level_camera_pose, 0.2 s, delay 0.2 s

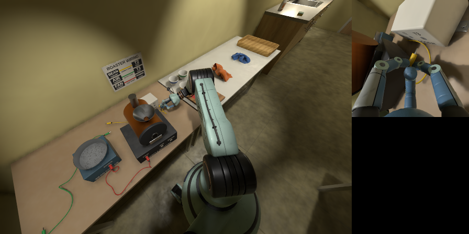R -106 706 591, -85 40 -35, 35 92 20, 12, tips 0 -10 141, 1 11 144, 18 -10 95. Base. Camera 772, 0 82 58, 100 0 0
R474677398415540465535592520012t500500500i500500500m500500500 B500500500

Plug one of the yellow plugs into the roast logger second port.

R468682400418534454530594516000t500511493i496484494
